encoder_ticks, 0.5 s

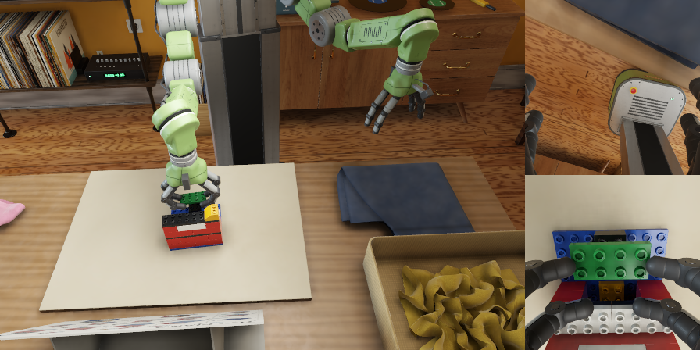R joints 6 5 35 71 122 146 32, 529 -244 69, 0 0 -100, 11 99 0, 54, tips 18 -36 134, 18 34 132, -18 24 129, -18 -24 129. L joints 21 -28 82 62 113 156 -166, 427 327 143, 0 0 -100, 20 -98 0, 126, tips 18 74 147, 18 -74 147, -18 -74 147, -18 74 147. Torso joints 727. Base. Camera 1218 -214 824, -69 15 -71, 23 97 -2
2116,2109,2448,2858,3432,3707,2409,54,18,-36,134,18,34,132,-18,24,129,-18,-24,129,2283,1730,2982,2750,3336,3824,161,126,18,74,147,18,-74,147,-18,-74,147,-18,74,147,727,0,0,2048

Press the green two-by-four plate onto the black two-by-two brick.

2107,2115,2400,2879,3463,3642,2472,39,18,-29,132,18,23,129,-18,24,129,-18,-24,129,2283,1730,2982,2750,3336,3824,161,126,18,74,147,18,-74,147,-18,-74,147,-18,74,147,727,0,0,2048
